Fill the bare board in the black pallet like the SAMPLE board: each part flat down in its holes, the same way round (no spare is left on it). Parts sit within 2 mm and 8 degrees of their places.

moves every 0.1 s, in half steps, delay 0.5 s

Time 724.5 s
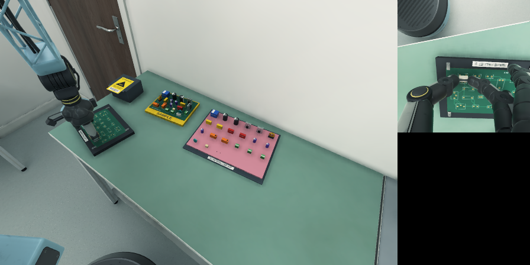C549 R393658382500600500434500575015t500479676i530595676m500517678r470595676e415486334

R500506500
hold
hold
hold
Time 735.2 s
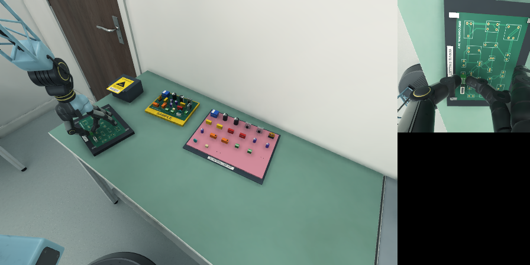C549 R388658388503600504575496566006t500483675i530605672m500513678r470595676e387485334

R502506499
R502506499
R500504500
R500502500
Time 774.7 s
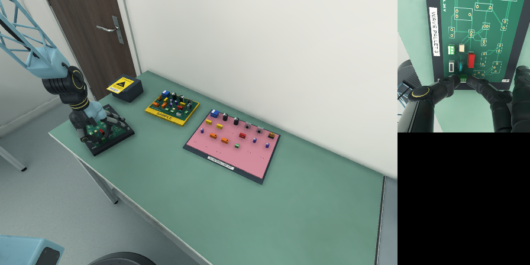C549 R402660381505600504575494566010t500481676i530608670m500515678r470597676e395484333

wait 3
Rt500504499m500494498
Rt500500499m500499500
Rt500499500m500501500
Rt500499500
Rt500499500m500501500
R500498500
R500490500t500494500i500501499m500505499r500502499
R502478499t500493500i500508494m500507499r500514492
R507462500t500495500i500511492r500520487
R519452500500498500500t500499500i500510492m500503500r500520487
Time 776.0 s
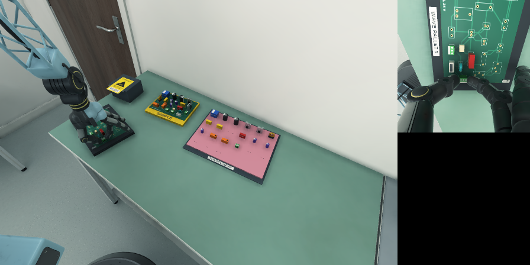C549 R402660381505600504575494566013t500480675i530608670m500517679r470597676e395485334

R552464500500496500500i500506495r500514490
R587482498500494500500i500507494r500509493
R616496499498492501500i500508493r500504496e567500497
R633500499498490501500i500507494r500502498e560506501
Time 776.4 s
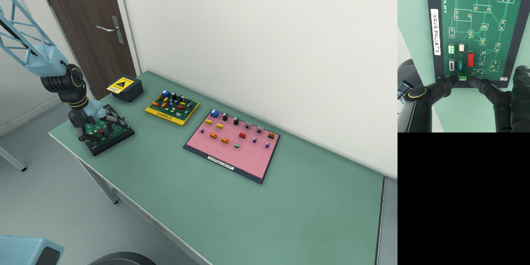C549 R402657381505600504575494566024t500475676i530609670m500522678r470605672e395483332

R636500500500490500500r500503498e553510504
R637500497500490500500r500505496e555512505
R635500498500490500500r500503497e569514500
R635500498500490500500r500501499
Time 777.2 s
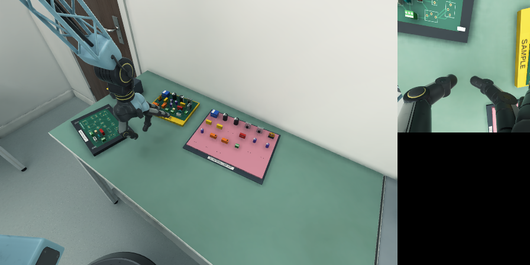C549 R446650381503600504567495574025t500475676i530624657m500523678r470624657e416480327

R639498498502490499500
R641500497502490499500
R637500497502490499500
R629502500500492500500
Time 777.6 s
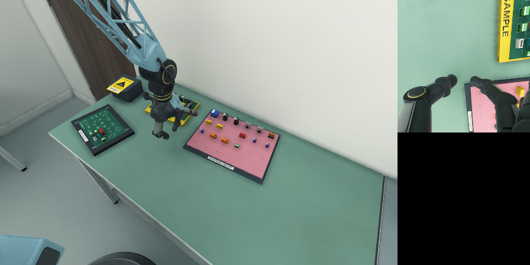C549 R472650381502600504561495579025t500475676i530624657m500523678r470625657e436485325

R604504499500494500500
R573508498502496499500
R538510499
R512508500501498497500
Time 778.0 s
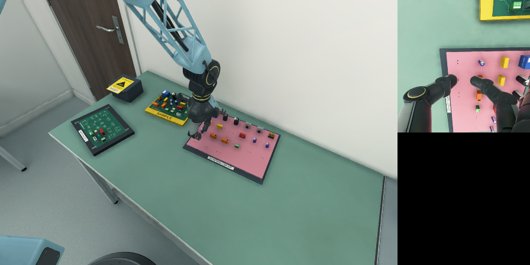C549 R507650380502600504554496584025t500475676i530624657m500523678r470625657e454492322

hold
R498500501
hold
hold
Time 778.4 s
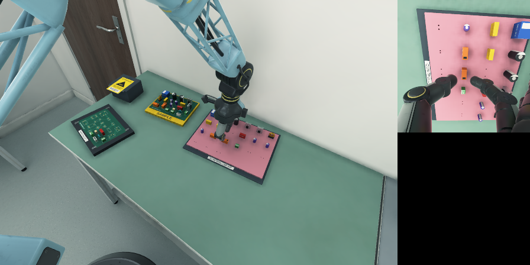C549 R528652380501600504550496587025t500475676i530624657m500523678r470625657e467500320

R498512501
R500524500
R500532500t500503500i500498502m500495499r500498502
R500532500t500501500i500501500m500499500r500500501
R500524500
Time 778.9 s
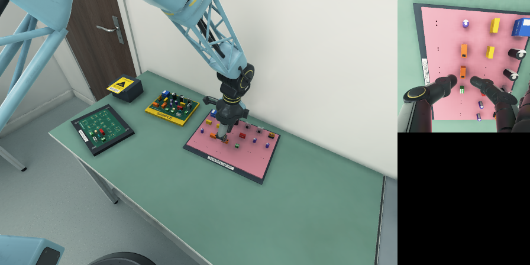C549 R528652380502600504549496587025t500475676i530624657m500523678r470625657e468501321

R500516500t500503499i500498501m500496499r500499501
Rt500501500i500499500m500500501r500500499
Rm500498500r500501499
Rt500504499i500502498m500495498r500499501
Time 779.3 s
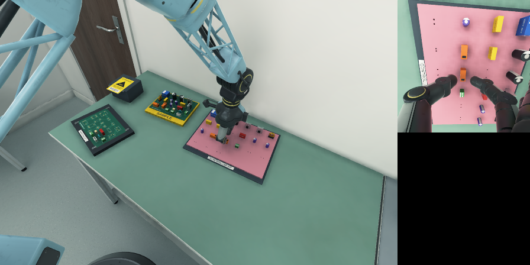C549 R528657380502600504549496587024t500475675i530624657m500523678r470625657e469504322

Rt500499501i500506495m500499500r500503497
Rt500500501m500500501
Rt500503501m500498502
R500500500
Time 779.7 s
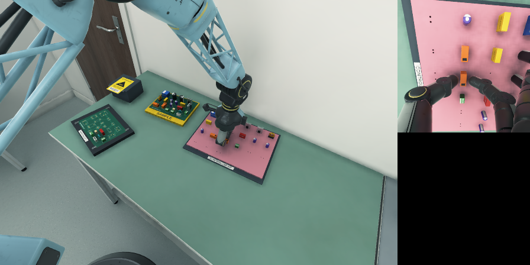C549 R528661380502600504549496587019t500477675i530620661m500520677r470623659e471507323

Rt500505500m500495500
Rt500505500m500494500
Rt500502500m500494500
Rt500503499i500499500m500495498
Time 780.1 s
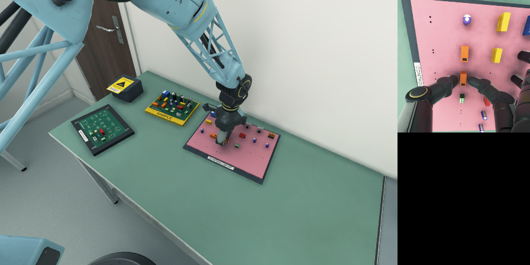C549 R528661380502600504549495587018t500478676i530622659m500519678r470621660e470506323

Rt500505497i500497503m500491495r500501499
Rt500508496i500493506m500488494r500496503
R500496500i500492507r500493506
R500492500t500508497i500491507m500488495r500493505
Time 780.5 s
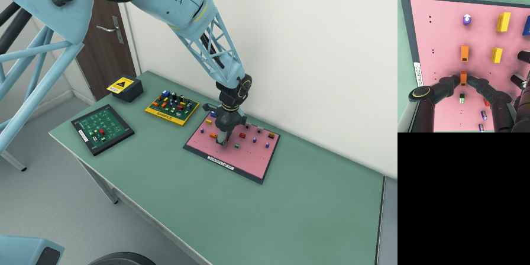C549 R528661380502600504549495587010t500482676i530625657m500515679r470621661e471507323

R500484500i500492506r500495503
R497474499i500495504r500496503
R489460502500498500500r500493504
R476452504500494500500
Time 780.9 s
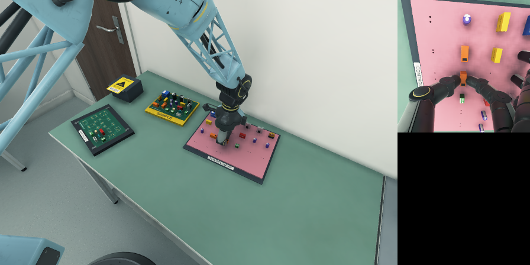C549 R528661380502600504549496587008t500482676i530620661m500514678r470618663e471507323

R443466508500486500500i500499500r500497502
R406486513498478501500i500499501r500496502
R377496520498470501500i500497502
R362498523500466500500i500495503r500498501
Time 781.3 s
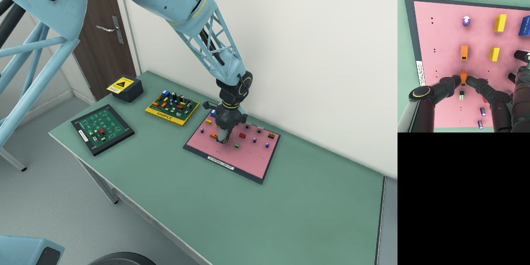C549 R528657380502600504549495587008t500483675i530609669m500514678r470610669e469504322

R357500522500466500500i500498501r500497501
R357500522498466501500
R355498523498464501500i500499501r500497501
R355500523499466503500i500497501r500496502
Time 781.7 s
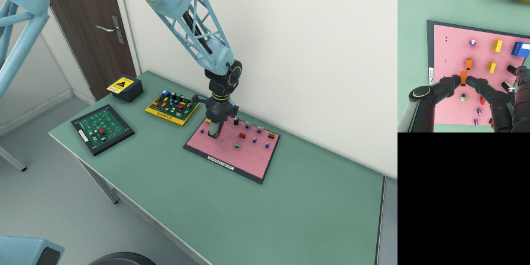C549 R516650382502600504540495592008t500483675i530608670m500514678r470604672e462497321

R357500522499466503500i500498501r500496502
R358500523500466500500i500501499
R358498523500464500500i500498501
R355498523498464501500
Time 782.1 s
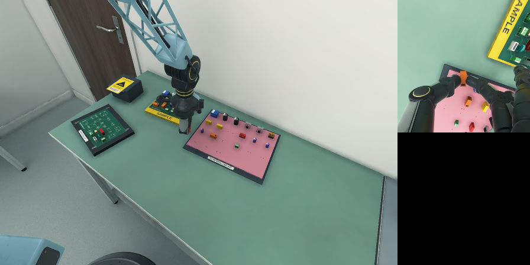C549 R485650387501600505515495599008t500483675i530605672m500514678r470599674e449489323

R357500522499466503500
R355500523501466502500
R355500523500466500500i500498501
R357500522500466500500
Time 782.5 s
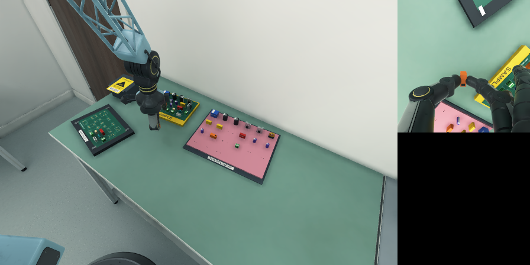C549 R454650392500600505488495599008t500483675i530603673m500514678r470595676e435486326

R361506521501466502500
R370510520501468502500
R398522516501476502500
R428534511498484501500
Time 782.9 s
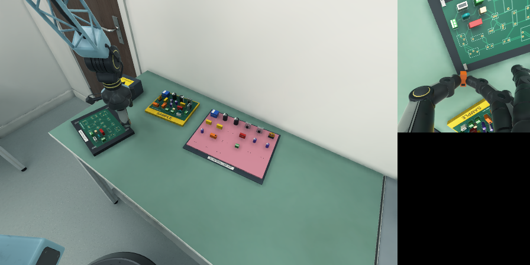C549 R422650397498600504462495592008t500483675i530601674m500514678r470595677e421485330

R466530506498490501500
R488518503501496502500
hold
R502502499
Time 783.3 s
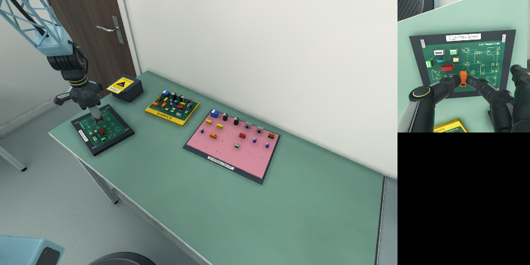C549 R391651401497600504440496580008t500483675i530599675m500514678r470595677e407487335

hold
hold
hold
R500500500503500501500
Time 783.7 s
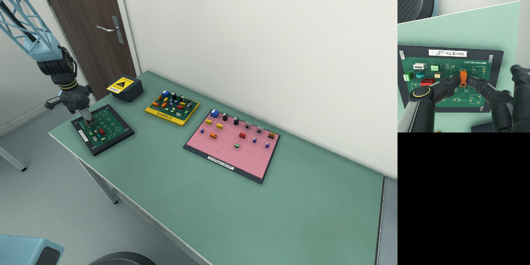C549 R381657403497600503433496574008t500483675i530599675m500514678r470595677e402492340

R503502501505500504500
R503506501
R503508501
R500508500
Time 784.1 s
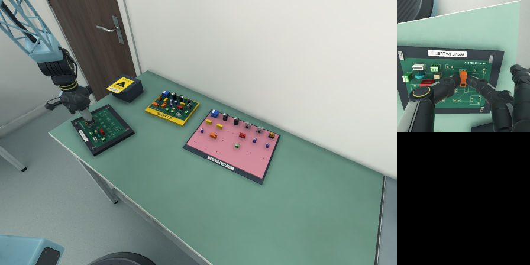C549 R381658403497600503433495574008t500483675i530599675m500514678r470595677e402492341

R499506498
R500504500
R500506500
hold
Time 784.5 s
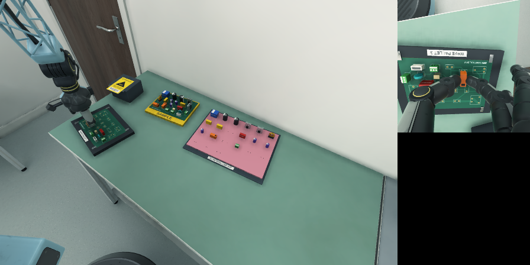C549 R382659403495600505434493574008t500483675i530599675m500514678r470595677e404492340

hold
R500500500
hold
hold
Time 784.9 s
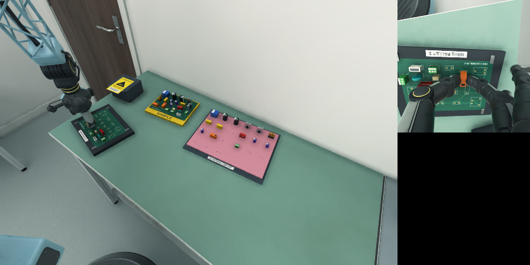C549 R382660403495600505434493574008t500483675i530599675m500514678r470595677e404493341

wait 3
Rt500504499m500494498
Rt500499500m500499500
Rm500501500
Rt500499500
Rt500499500m500501500
R500498500t500498500
R500490500t500494500i500502499m500505499r500502499
R502476499t500493500i500513492m500507499r500515491
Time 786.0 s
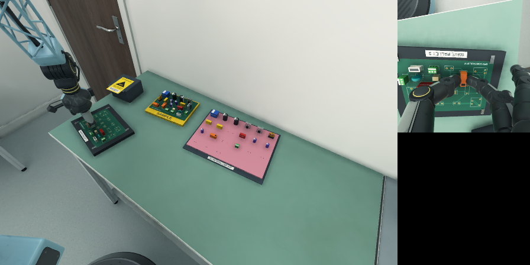C549 R382660403495600505434493574009t500482675i530599675m500514679r470595677e404493341

R511458498500502500500t500495500i500515490m500505499r500519489
R527450497500508500500t500499500i500515490m500503500r500520488
R561466491500516500500i500514490r500516489
R597486487500526500500i500510492r500510492
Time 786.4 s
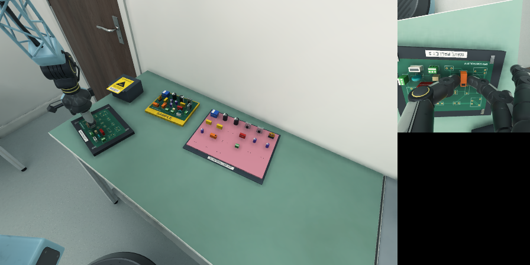C549 R382660403495600505434493574012t500481676i530599675m500516679r470595677e404493341

R626498485500534500500i500507494r500505495
R642500484500536500500r500504496
R646500482501538502500
R648500482500540500500r500505496
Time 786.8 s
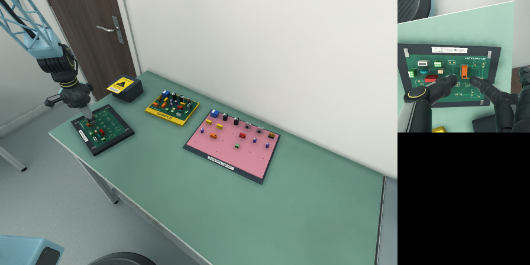C549 R384652403495600506436492576023t500475676i530613666m500522678r470613666e406488336

R647500481500540500500
R646500482500538500500r500504496
R647500481500538500500
R647500481502538499500r500501499
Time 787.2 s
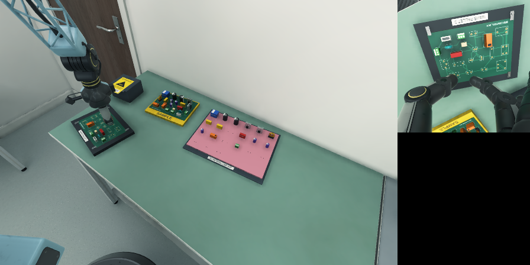C549 R410650400496600507455492589023t500476676i530624658m500522678r470620661e417485332

R647500483501538497500
R646500482499538498500
R646500482500538500500
R647500481502540499500
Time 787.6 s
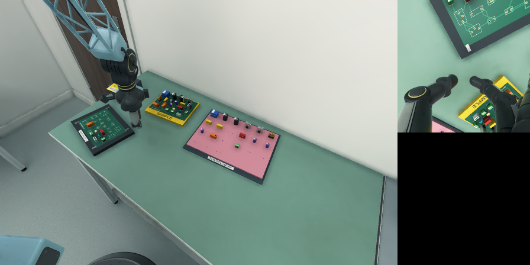C549 R442650396498600508484491598023t500476676i530624657m500522678r470624658e432485327

R644500483502538499500
R632502483501534497500
R607506485501528497500
R573510491502520499500
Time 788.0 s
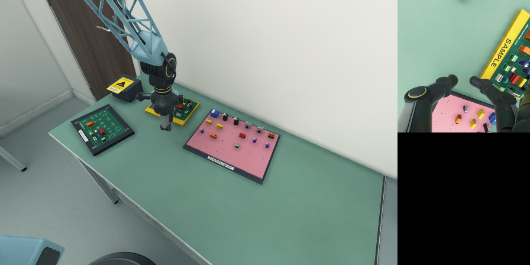C549 R475650392501600508513492599023t500476676i530624657m500522678r470625657e445488324

R538510497502510499500
R513508498501504497500
hold
hold
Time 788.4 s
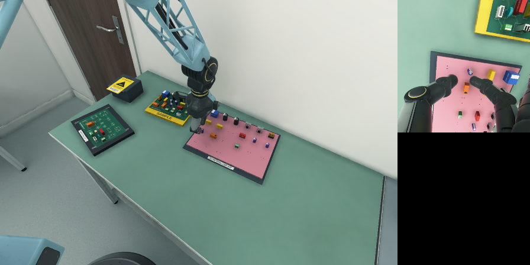C549 R506650388503600508540491591023t500476676i530624657m500522678r470625657e457494322

R500500500
hold
R500502500
R500512500
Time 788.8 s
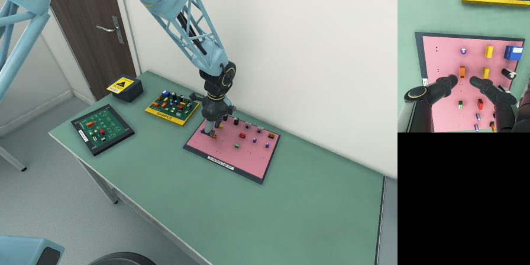C549 R517653387504600508549491586023t500476676i530624657m500522678r470625657e462498323

R500522500
R498528501
R499528498
R499522498
